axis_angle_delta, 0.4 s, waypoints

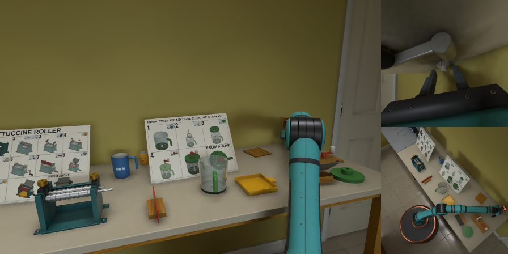R 741 -837 26, 56 -56 -60, 71 71 0, 39. Base. Camera -170 430 472, 84 -49 -23, -51 -86 -3

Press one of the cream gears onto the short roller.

position: 0.0 0.0 0.0; gripper: 0.4
base: 0.0 0.0 0.0
